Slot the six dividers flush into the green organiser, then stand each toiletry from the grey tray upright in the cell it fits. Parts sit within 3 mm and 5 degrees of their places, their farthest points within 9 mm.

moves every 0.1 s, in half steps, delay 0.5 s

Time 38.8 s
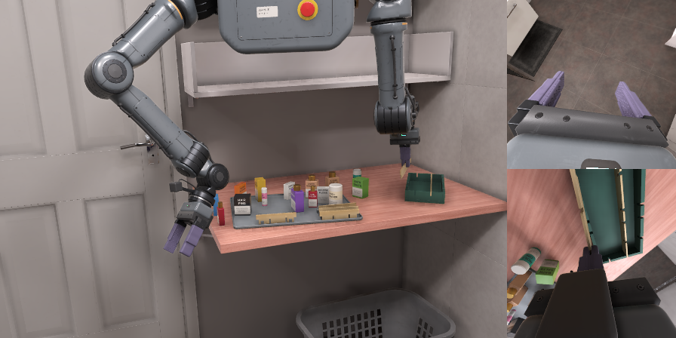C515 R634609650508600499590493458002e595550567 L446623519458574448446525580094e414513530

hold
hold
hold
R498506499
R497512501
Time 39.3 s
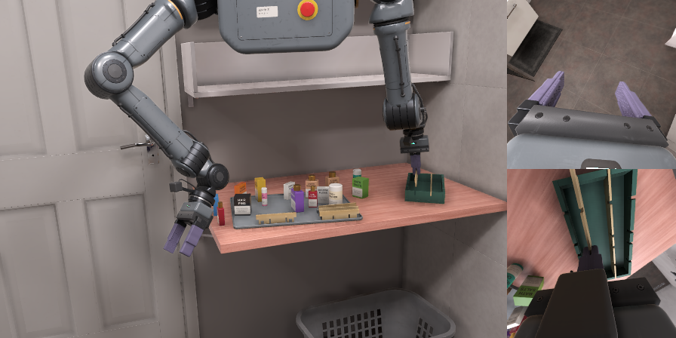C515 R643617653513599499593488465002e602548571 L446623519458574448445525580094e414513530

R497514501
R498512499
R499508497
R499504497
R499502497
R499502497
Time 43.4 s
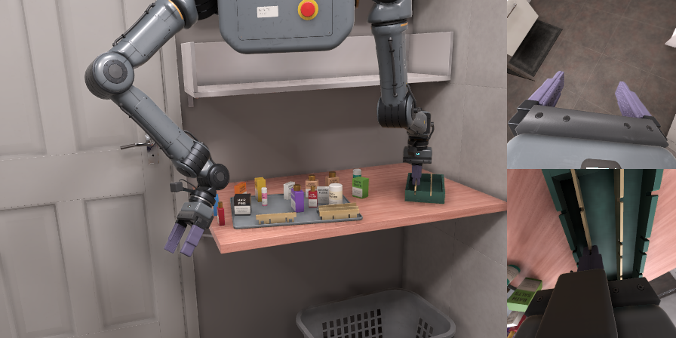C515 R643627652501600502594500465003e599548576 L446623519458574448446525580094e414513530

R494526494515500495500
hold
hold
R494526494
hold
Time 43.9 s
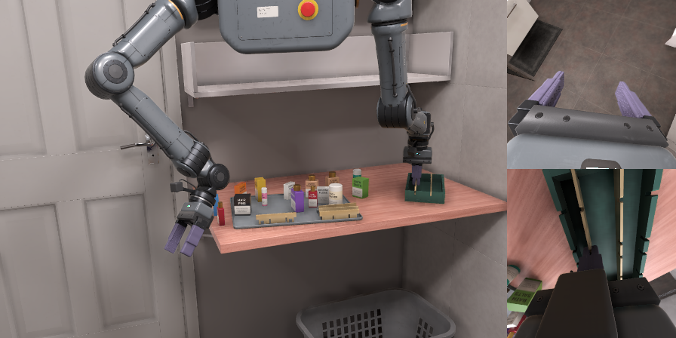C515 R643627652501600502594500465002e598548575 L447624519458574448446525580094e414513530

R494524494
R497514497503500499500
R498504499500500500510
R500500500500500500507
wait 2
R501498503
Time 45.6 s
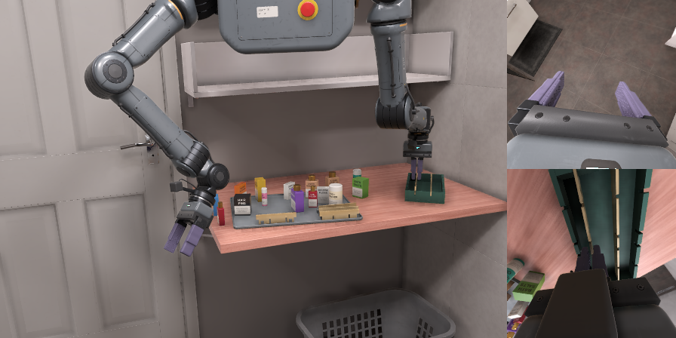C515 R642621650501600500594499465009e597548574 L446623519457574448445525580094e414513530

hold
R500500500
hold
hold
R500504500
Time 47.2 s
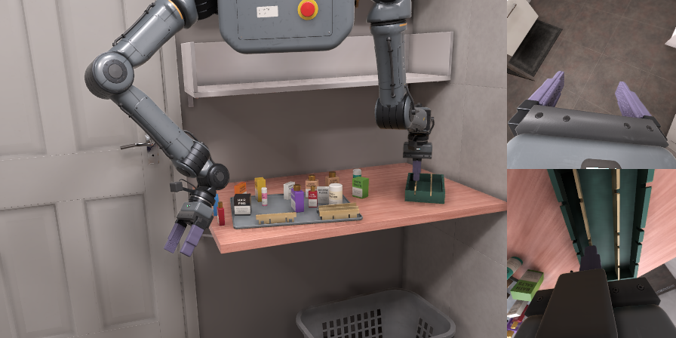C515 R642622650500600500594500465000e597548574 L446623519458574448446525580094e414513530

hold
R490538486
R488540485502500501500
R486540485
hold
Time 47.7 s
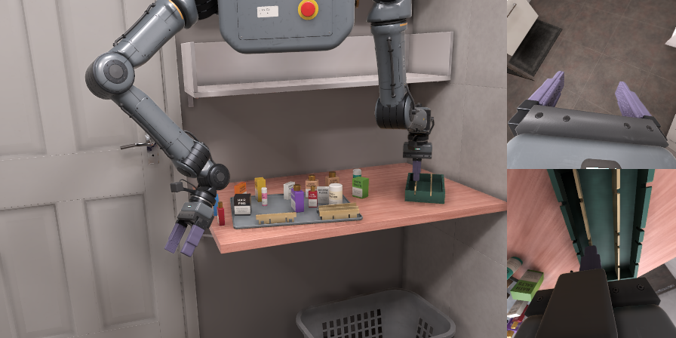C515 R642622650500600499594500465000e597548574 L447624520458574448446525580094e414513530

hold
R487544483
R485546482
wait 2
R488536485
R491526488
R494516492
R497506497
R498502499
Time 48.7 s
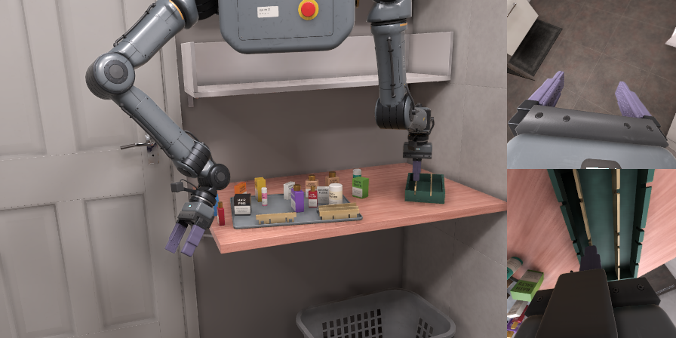C515 R642622650500600500594500465000e597548573 L447624520458574448446525580094e414513530

R500498500500500500513
R500496500
hold
hold
hold
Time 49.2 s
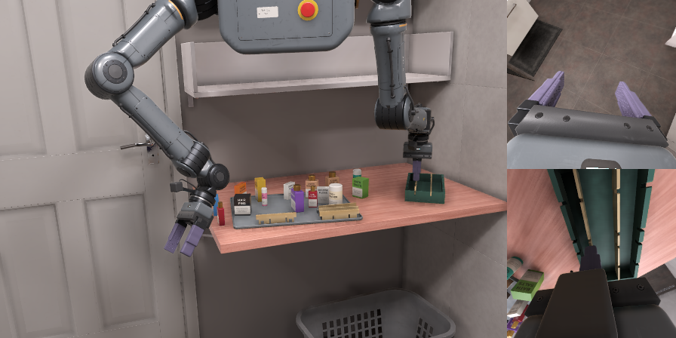C515 R642622650500600500594500465000e597549574 L446623519458574448446525580094e414513530

hold
R500502500
R500510500
R500518500
R502520501
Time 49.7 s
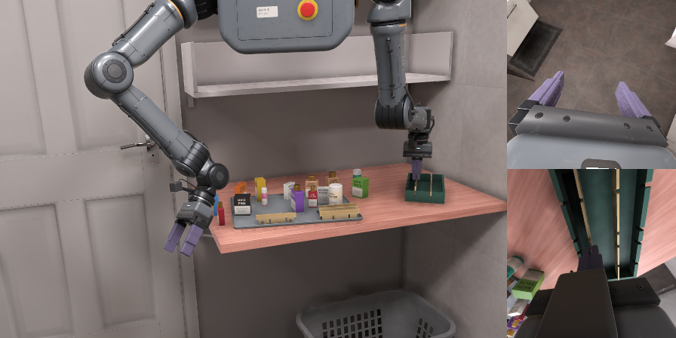C515 R642621650500600500594500465010e597548574 L446623519457574448445525580094e414513530

R502518501
R500510500
hold
R500502500
R500502500500500500487
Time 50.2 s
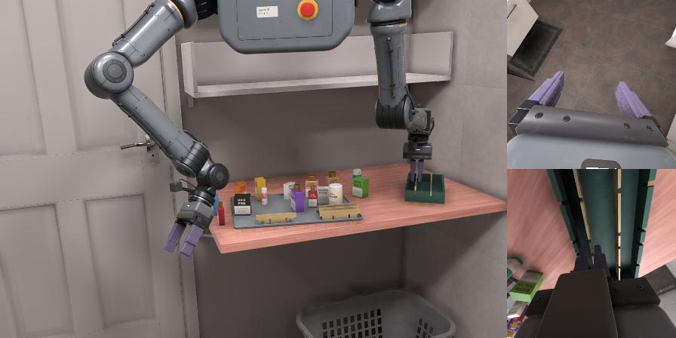C515 R642623650500600500594500465013e597548574 L446623519457574448445525580094e414513530

hold
hold
hold
hold
hold
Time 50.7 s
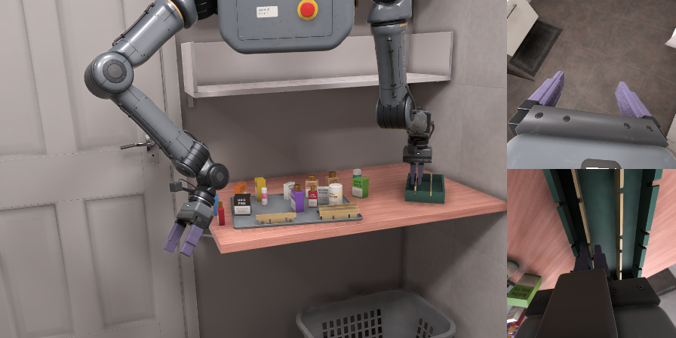C515 R642626650500600500594500465013e598548575 L446623519457574448445525580094e414513530

R499500502
hold
R501500504
R502500505
R502500507
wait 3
R501502504503500499500
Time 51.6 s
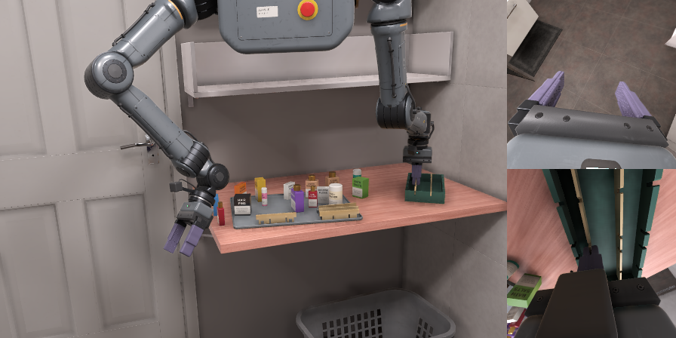C515 R642626650500600500594500465002e598548575 L446623519457574448446525580094e414513530

R499504504
R499506502504502499500
R499508502504502499500
R500508500505500498500
R498510499
R498510499503500499500
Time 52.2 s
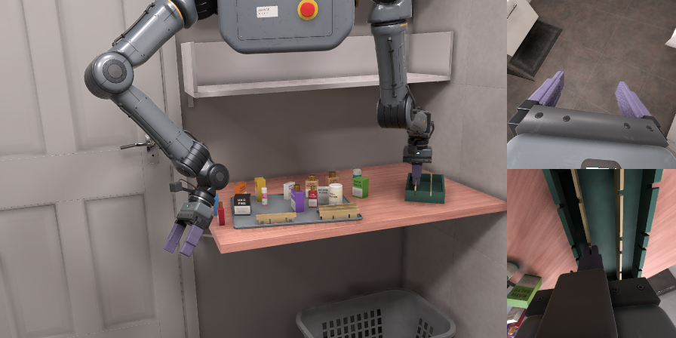C515 R642626650500600500594500465002e598548575 L446623519457574447445525580094e414513530

R496510499503500499500
R497510497502500501500
R497510497502500501500
hold
hold
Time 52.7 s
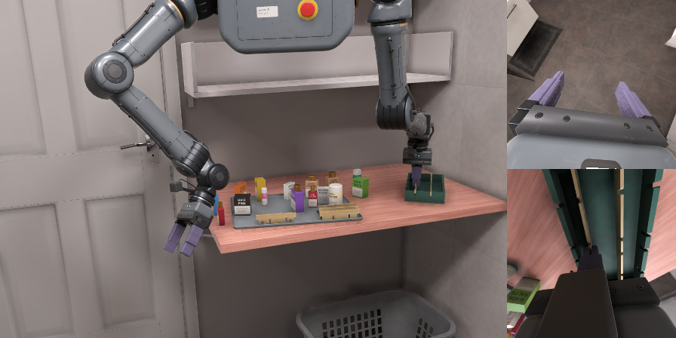C515 R642627650502600504594500465002e597549573 L446623519457574448445525580094e414513530

R498508499
R498504499
R498502499
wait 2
R500502500503500499510
R500502500503500499509
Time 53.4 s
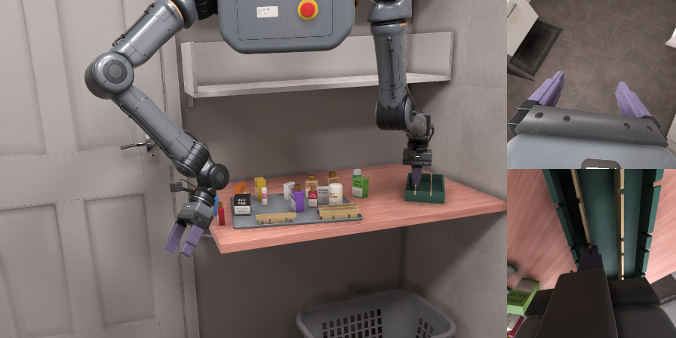C515 R642628650502600506594500465002e597549572 L446623519458574448445525580094e414513530

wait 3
R500500500
R500490500500500500500
R500474500
R487458493499502502506
R465450484497506501500
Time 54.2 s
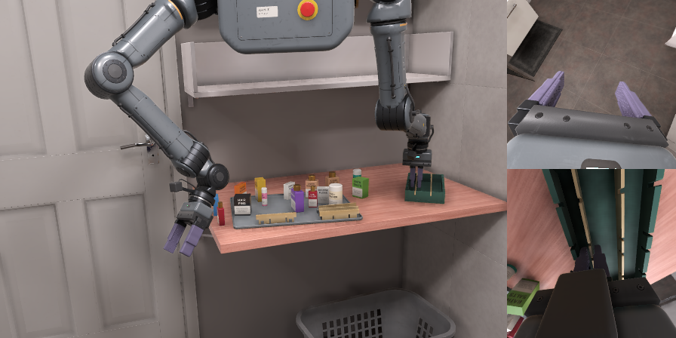C515 R642628650503600507594500465011e597549572 L446623519457574448445525580094e414513530

R440458471497512501500
R420472462499518502500
R408484455499522502500
R401486455499524502500
R403486456499524502500
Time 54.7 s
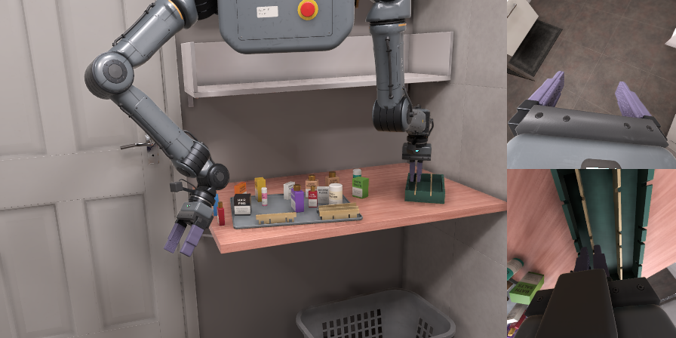C515 R640621649502600506593500464011e594549570 L446623519458574448445525580094e414513530

R405486456499524502500
R406486454499524502500
R406486454499524502500
R407486457499522502500
R407486457499522502500
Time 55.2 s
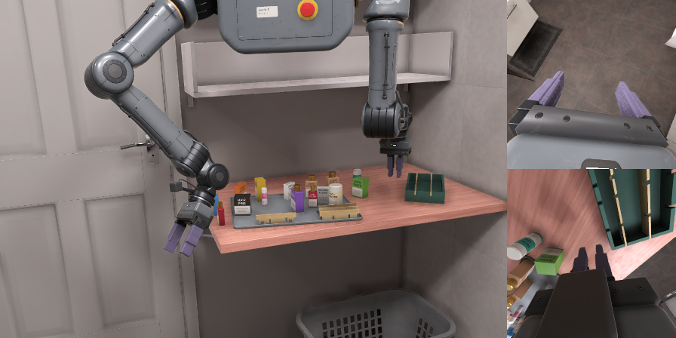C515 R616614638502600505585501447017e583550554 L446623519457574447445525580094e414513530

R405486456499524504500
R405486456499524504500
R404486458499524502500
R405488456497524501500
R403492456497524501500
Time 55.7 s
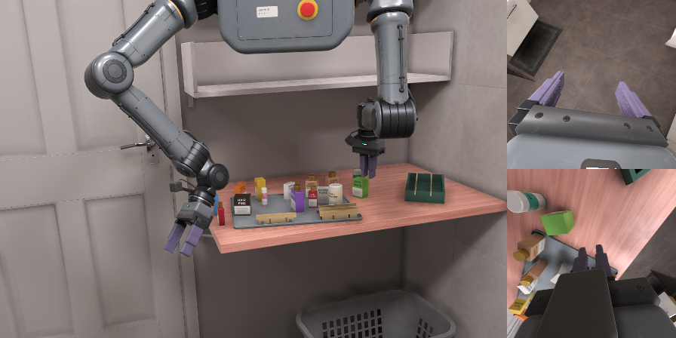C515 R590610626502600505571502429017e585547535 L446623519457574447445525580094e414513530

R403494457499522502500
R403498457499522504500
R403500457499524504500
R401500457499524502500
R404498458499524502500
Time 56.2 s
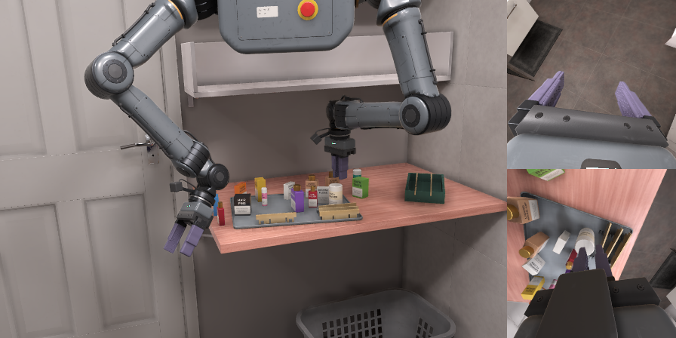C515 R564606613502600503552502415017e603544532 L446623519458574447445525580094e414513530

R404500458499524502500
R403506457499522502500
R410522460497522501500
R427546466497522501500
R449556476499516502500
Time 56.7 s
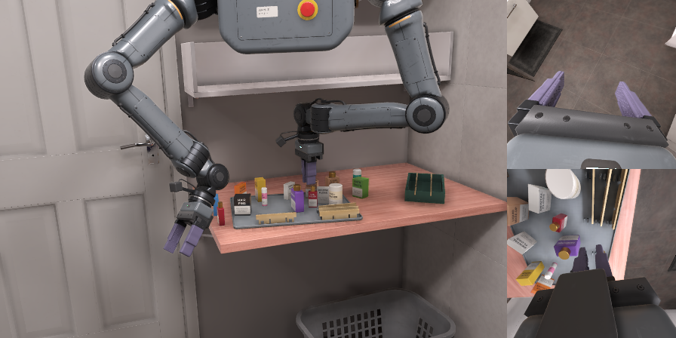C515 R538606600501600502532502405017e611546549 L446623519457574448446525580094e414513530

R475552487499510502500
R493540495
R498524499
R500512500499500502500
hold
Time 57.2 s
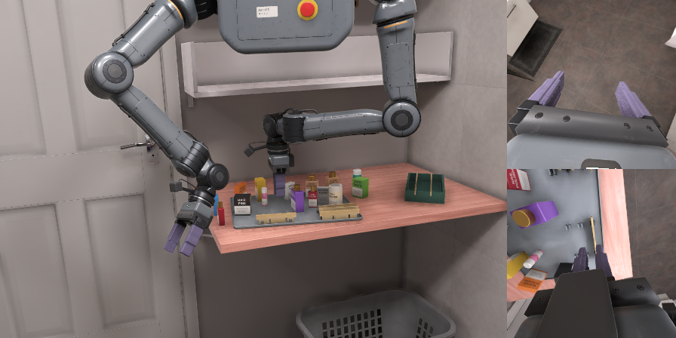C515 R515613590501600501511501401017e597550559 L446623519457574448446525580094e414513530

hold
hold
hold
R500512500
R500524500e496500494
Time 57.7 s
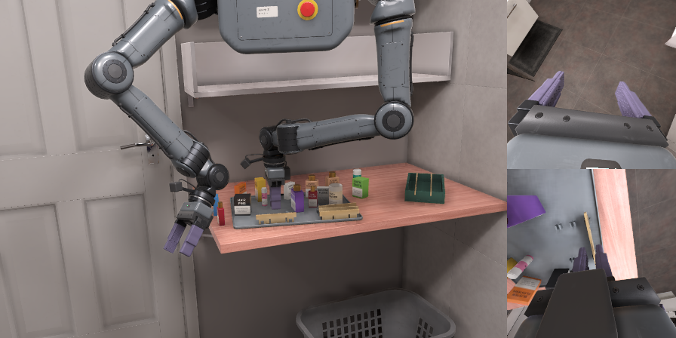C515 R513621589500600500508500400017e590550552 L446623519457574448445525580094e414513530

R500530500
R502530501
R501528498
R499522497
R500512500
R500504500
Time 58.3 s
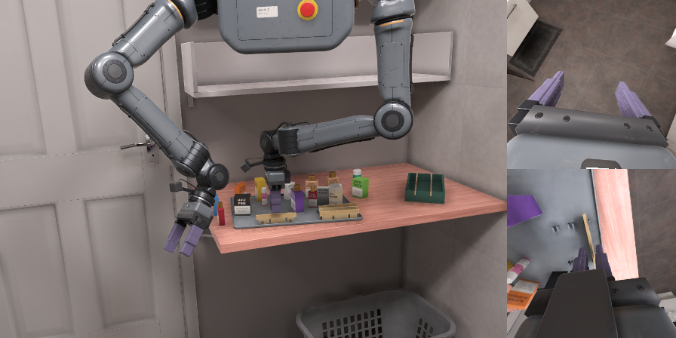C515 R513625589500600500508500400017e590550551 L446623519457574448445525580094e414513530

hold
R500500500498500499482
hold
hold
hold
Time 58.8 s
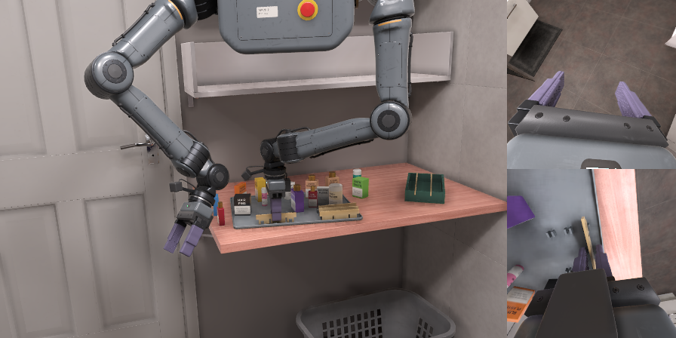C515 R513630589500600500508500400017e587550548 L446623519457574448445525580094e414513530

hold
hold
hold
hold
R500482500
R501460503
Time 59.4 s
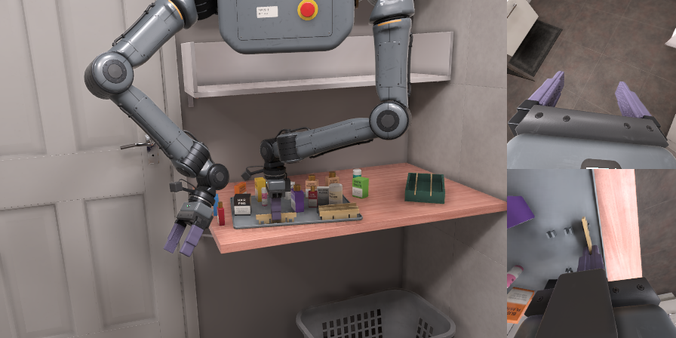C515 R513630589500600499508499400003e587550548 L446623519457574448445525580094e414513530

R507436505500496500500
R514418509500492500500
R531422515501482498500
R545436524501470498500
R557458531500464500500
R567476534500464500500
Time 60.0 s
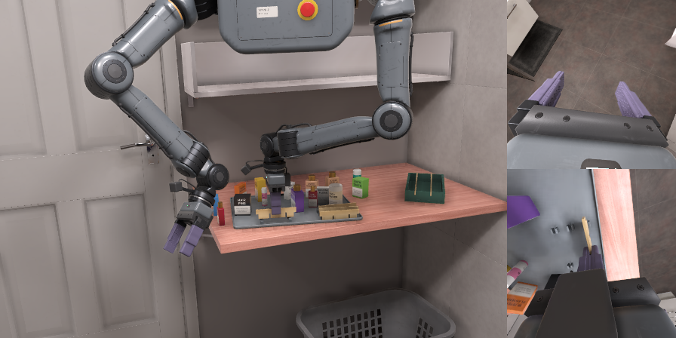C515 R513624589500600500509500400002e589550549 L446623519458574448445525580094e414513530

R570490535500464500500
R569496539500464500500
R568498536501464498500
R570498537501464498500
R572500538500464500500
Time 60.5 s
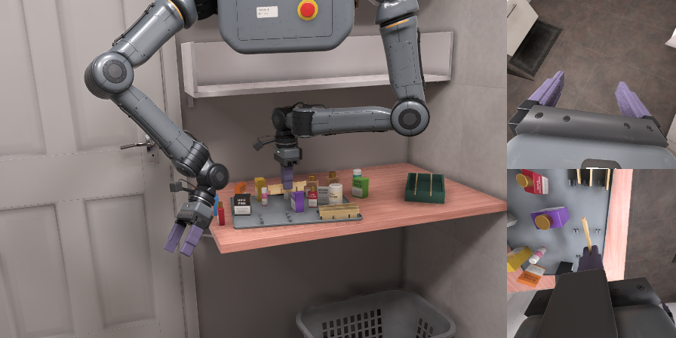C515 R524607595499600500532500405002e602549556 L446623519458574448445525580094e414513530

R568498536500464500500
R570498537501462498500
R571498540501462498500
R570498537500464500500
R568498536500464500500
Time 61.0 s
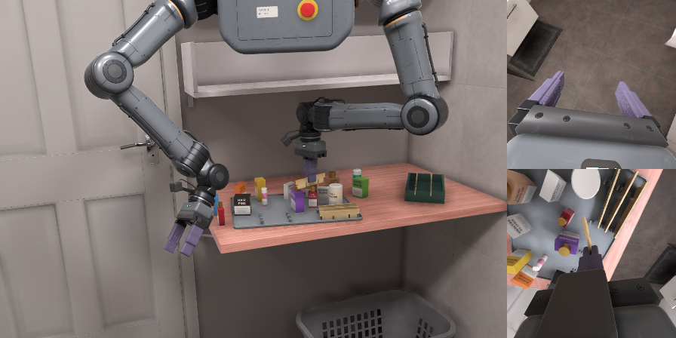C515 R544606605500600500562500422002e607546543 L446623519458574448445525580094e414513530

R570498537501464498500
R572498538501464498500
R570498537500464500500
R568498536500462500500
R570498537503462499500
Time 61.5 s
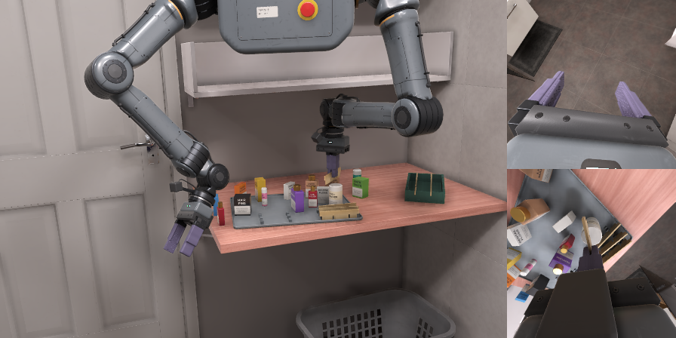C515 R563605616499600499586500448002e598545533 L446623519457574448445525580094e414513530

R571496540503464499500
R570498537503464499500
R567498538504464499500
R570498537504464501500
R569496539504464501500
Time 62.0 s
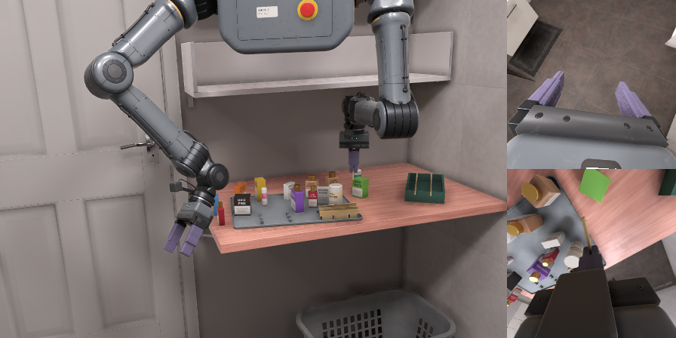C515 R582605626499600500598500481002e586547535 L446623519457574448445525580094e414513530

R569498539504464499500
R570498537505464498500
R570498537505464498500
R569496539504464499500
R569496539504464499500
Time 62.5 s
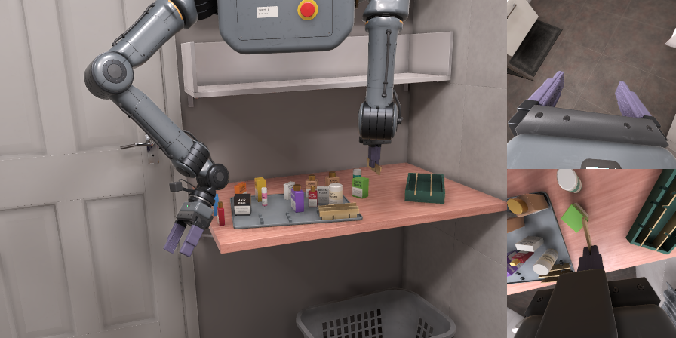C515 R601604636498600503599501516002e578549546 L446623519457574448446525580094e414513530

R569498539505464498500
R572498538505464498500
R570496537505464498500
R570496537505464498500
R570498537503464497500
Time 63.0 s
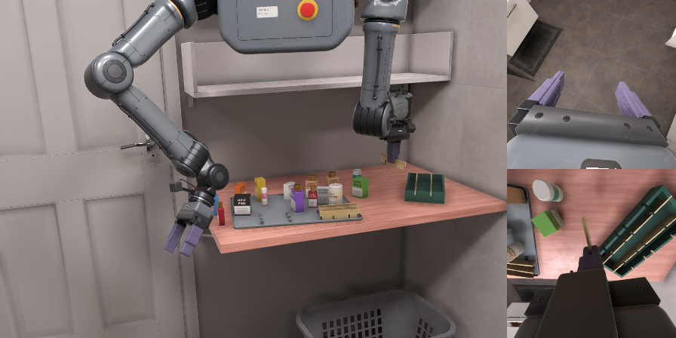C515 R621604647497600506587500548002e579550563 L446623519458574448446525580094e414513530

R569504539505464498500
R568512536506464496500
R556532532506466496500
R546550527505470498500
R528554516504480499500
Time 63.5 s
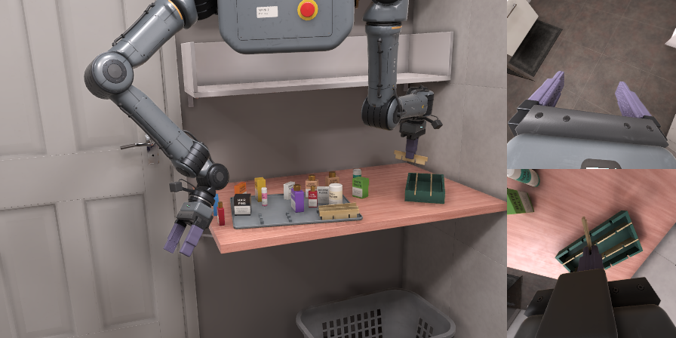C515 R640603657496599509565496576002e590548579 L446623519458574448445525580094e414513530

R513546507506490500500
R502532501
R500518500504500499500
hold
hold
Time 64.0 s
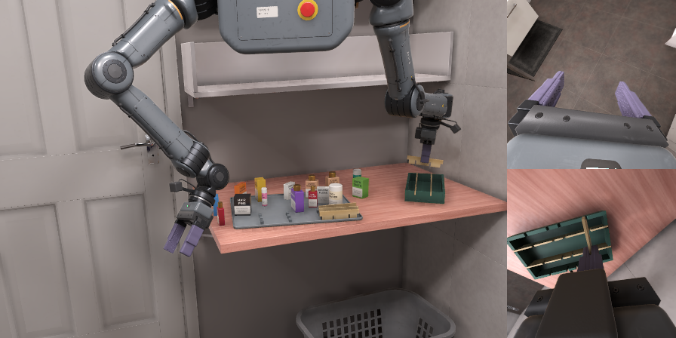C515 R656611666495599512538491592002e608542588 L446623519458574448445525580094e414513530

hold
R500506500
R500512500
R500512500
R503510499
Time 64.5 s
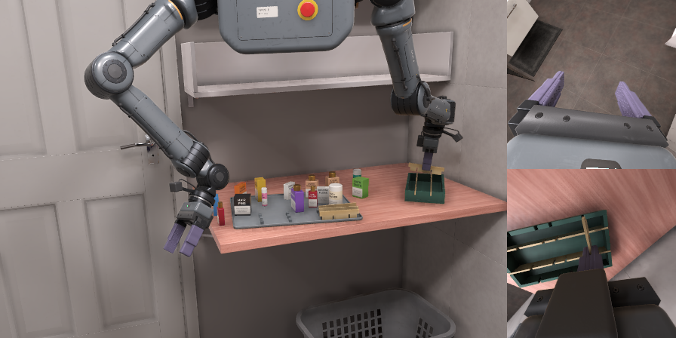C515 R656617667495599515536487592002e613541588 L446623519457574448445525580094e414513530

R503508499
R503504499
R503502499499498497500
R503502499498498495500
R502506501497500490500
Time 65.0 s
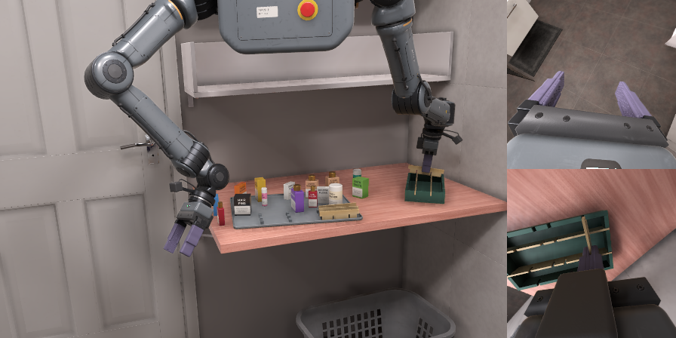C515 R656619667495599515536488592002e613541588 L446623519458574448445525580094e414513530

R500510500496502486500
R497512497498500489500
R498514495498500495500
R498512495
R499508497
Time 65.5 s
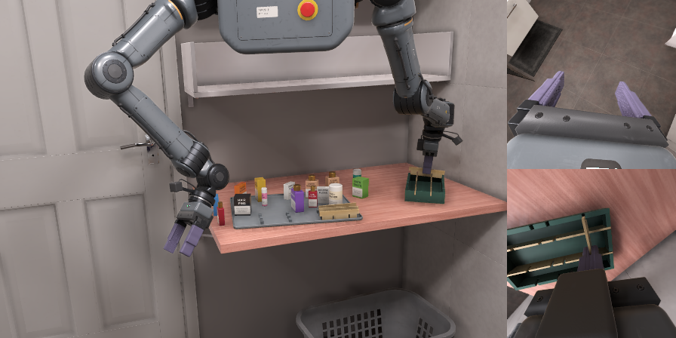C515 R657621667497599514535488593002e614540587 L446623519457574448445525580094e414513530

hold
hold
R497510497
R497514497
R497516497
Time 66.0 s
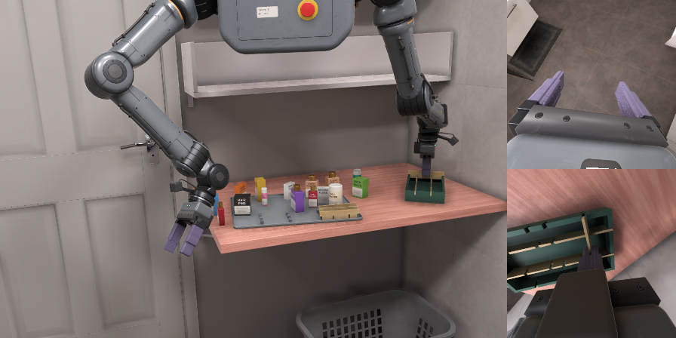C515 R657623667505599512535487593002e614541585 L446623519458574448445525580094e414513530

R497516497497500501500
R496516499490500503500
R497518497485500505500
R497516497485498505500
R495516496486500504500
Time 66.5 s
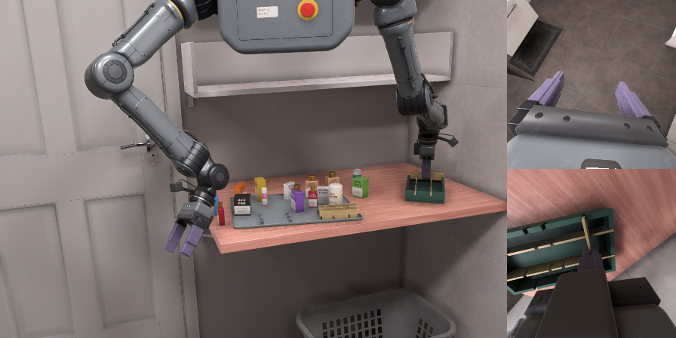C515 R657624666505599512535487593002e615541585 L446623519458574448445525580094e414513530

R497516497
R497514497
R497510497499500502500
hold
R497504497
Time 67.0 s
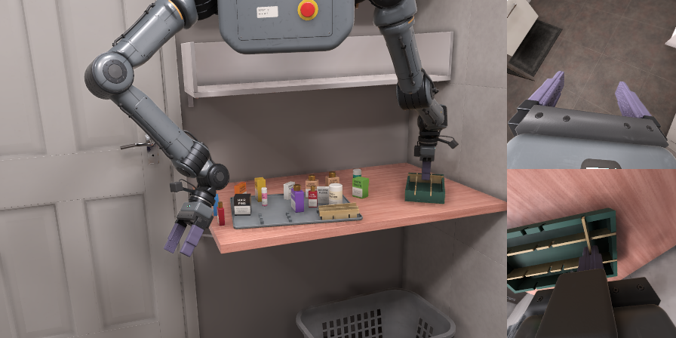C515 R657627667501600503535497594002e617537592 L446623519458574448446525580094e414513530

R497502497
hold
hold
R498502499497498501510
R498502499497498501509
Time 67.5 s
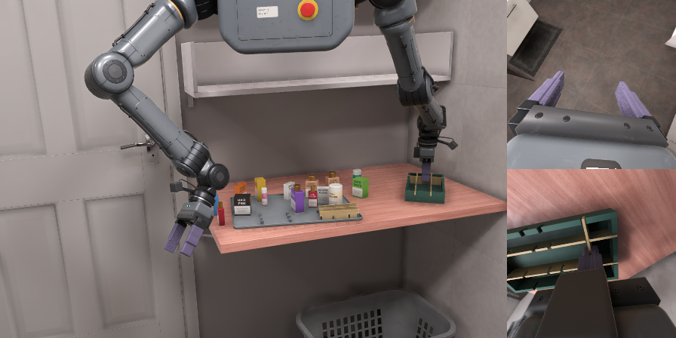C515 R657628667500600501535499594002e618535595 L446623519458574448446525580094e414513530

hold
R497502497500500500500
R498500499
hold
R501488503
R502472501
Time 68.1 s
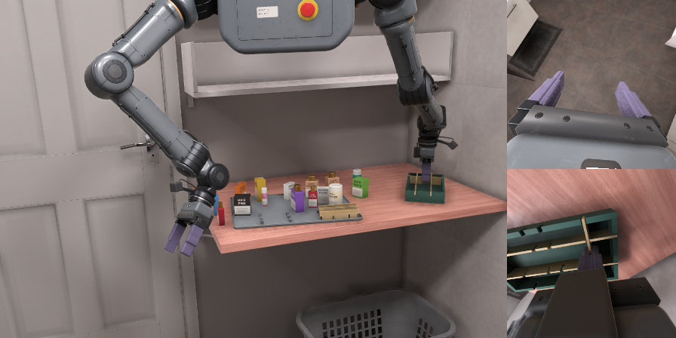C515 R657628667500600500535500594004e618535595 L446623519458574448446525580094e414513530

R493452495500498500506
R479434486
R456442468500496500500
R432472447500492500500
R414498436499490502500
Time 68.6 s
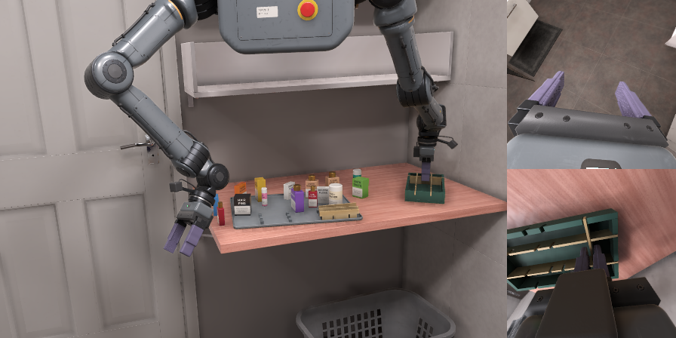C515 R656627666500600500535500594011e618536595 L446623519457574448445525580094e414513530

R410504435499488502500
R412504435500488500500
R412504435498488499500
R410506435497490501500
R412504437499490502500
